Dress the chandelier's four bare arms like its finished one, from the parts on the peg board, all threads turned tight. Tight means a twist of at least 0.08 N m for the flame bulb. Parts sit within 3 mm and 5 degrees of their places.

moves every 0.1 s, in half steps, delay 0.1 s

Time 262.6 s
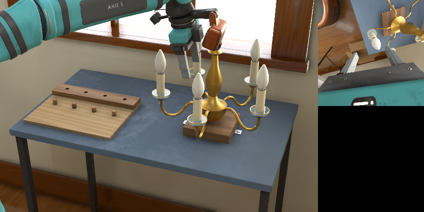C530 R519660569519598504532490594082

R478494481501452479500
R478494482500454480510
R478494483499454480500
R477496481499454478505
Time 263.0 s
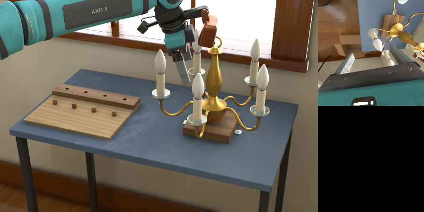C530 R516660567527596509509488599104

R476494482498454478500
R477494482500454478500
R476494481499454480500
R475496481500452480500
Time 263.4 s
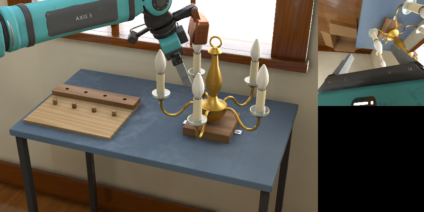C530 R513659564536592517480490597110

R472496480500452479500
R471496479499452478500
R470494478500454480500
R469496477499456479500
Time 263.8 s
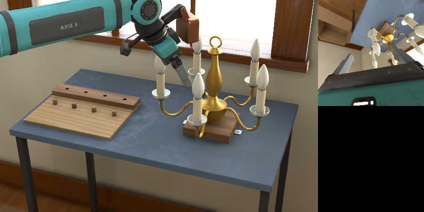C530 R509659561540588526455494589110

R469496474500464484500
R468498473501474488500
R476496479
R485498487
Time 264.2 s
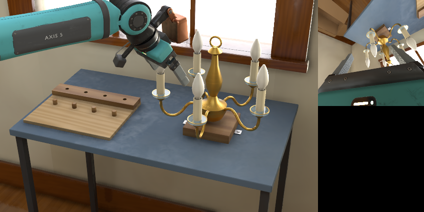C530 R504659558542584535437499577110

hold
hold
hold
hold
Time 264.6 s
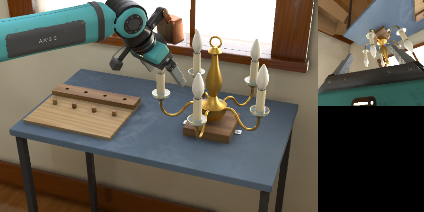C530 R503659556541584536435500576110

hold
hold
hold
hold
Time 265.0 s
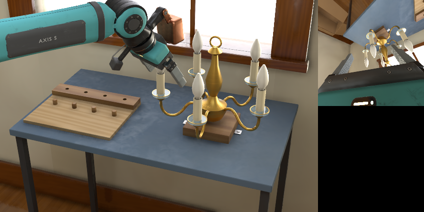C530 R503659556541584536435500576110

hold
hold
hold
hold
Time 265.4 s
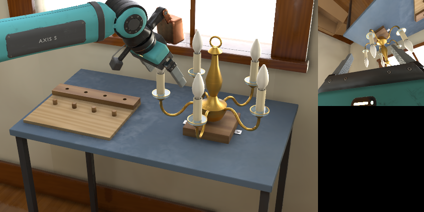C530 R503659556541584536435500576110

done
